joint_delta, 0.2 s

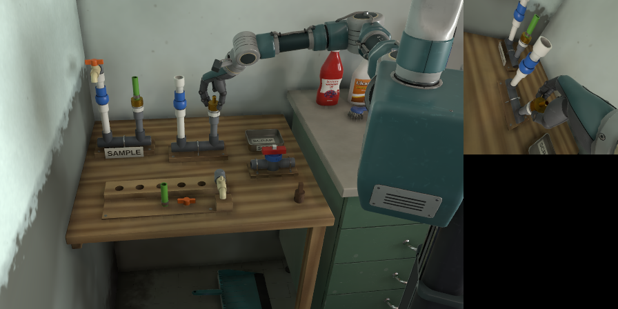R joints 86 78 -96 99 58 -56 54, 556 -419 185, -1 1 -100, 93 -36 -1, 29, tips 16 24 124, 24 67 124, 6 69 125, -10 43 56, -22 41 51. Torso joints 743. Base. Camera 131 734 793, 25 -80 -54, -95 -32 3

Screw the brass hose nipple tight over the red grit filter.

R501442497503416316802485t500512497i500496499m499494498r500500500l501499501 T501 B500500500
